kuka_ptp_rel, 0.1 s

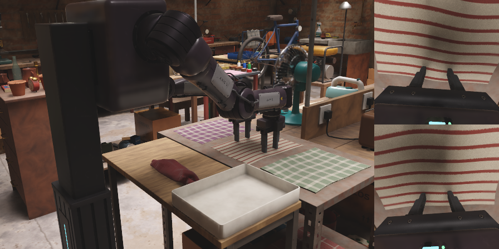R joints 46 -6 -13 41 -53 -84 -24, 609 -64 19, 0 0 -100, 100 -1 0, 52. L joints 44 -4 -9 44 -52 -85 -29, 614 90 20, 1 -1 -100, -100 1 -1, 51. Torso joints 820. Base. Camera -385 -901 526, 56 77 -30, 80 -59 -3

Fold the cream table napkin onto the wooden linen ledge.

R: PTP_REL {A1 0.05, A2 0.08, A3 -0.43, A4 -0.36, A5 0.41, A6 0.51, A7 -0.20}
L: PTP_REL {A1 0.08, A2 0.05, A3 -0.21, A4 -0.24, A5 0.22, A6 0.26, A7 -0.11}
